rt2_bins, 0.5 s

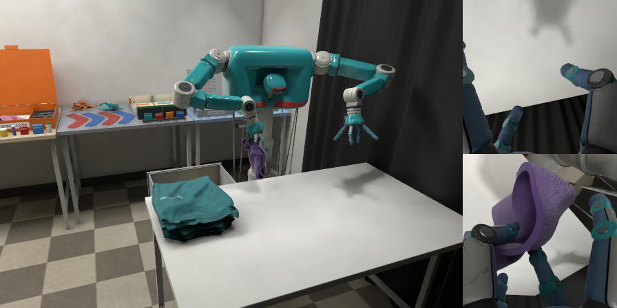R 270 -85 1025, -7 34 -94, -21 91 35, 7, tips 0 -35 123, 76 0 122, 0 -14 118, -75 0 122. L 393 340 1073, 30 6 -95, -64 75 -15, 69, tips 0 41 123, 96 0 108, 0 -41 123, -97 0 108. Base. Camera 1773 -472 1615, -91 15 -39, 15 99 3

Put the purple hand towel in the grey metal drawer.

0 105 85 128 138 131 128 255 128 128 128 128 128 128 128 128 127 128 128 128 128 128 128 128 128 128 115 128 128 128 128 128 128 128 128 128 128 128 128 128 128 128
